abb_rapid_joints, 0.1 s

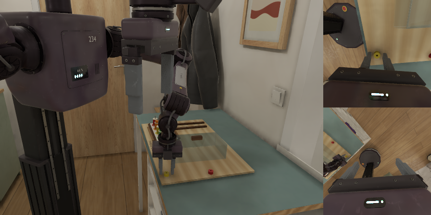R joints -31 146 51 99 -84 45 141, 466 -213 450, 0 0 -100, 0 -100 0, 110. L joints 71 41 -106 110 -67 -23 92, 353 144 33, 0 0 -100, 91 42 0, 33. Torso joints 834. Base. Camera 623 -545 559, -37 87 -34, 92 40 1
T_ROB_R: MoveAbsJ [-30.8,146.3,50.9,99.5,-83.9,45.3,141.2], vmax, fine, tool0;
T_ROB_R: g_MoveTo 110.0;
T_ROB_L: MoveAbsJ [71.2,40.8,-106.4,110.1,-67.2,-23.2,91.8], vmax, fine, tool0;
T_ROB_L: g_MoveTo 33.1;
Set_torso [834.2];
Set_base [0.0,0.0,0.0];

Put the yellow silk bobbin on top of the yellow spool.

T_ROB_L: MoveAbsJ [70.5,40.6,-106.8,109.3,-66.2,-23.7,91.0], vmax, fine, tool0;
